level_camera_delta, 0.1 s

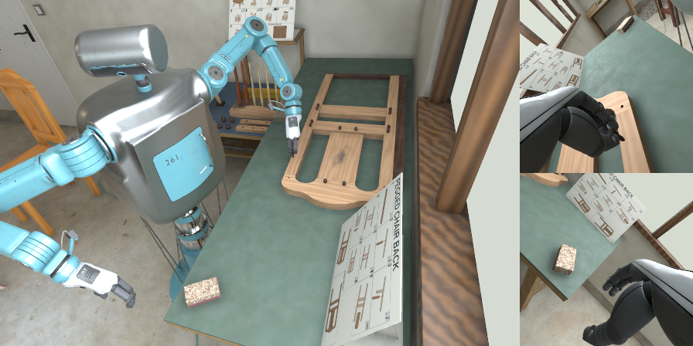R -457 730 419, 0 100 0, 97 0 -25, 64, tips 15 7 124, 21 86 125, 5 86 125. L 30 795 1042, 0 100 1, -2 -1 100, 3, tips 15 -36 124, 24 -55 126, 6 -53 125. Base. Camera 896, -8 65 75, 99 13 0

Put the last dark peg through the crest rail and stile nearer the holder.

R500500500500500500501t499500500i500500500m500501500 L483501441499509501497t502486495i498510496m500505498 B500500500
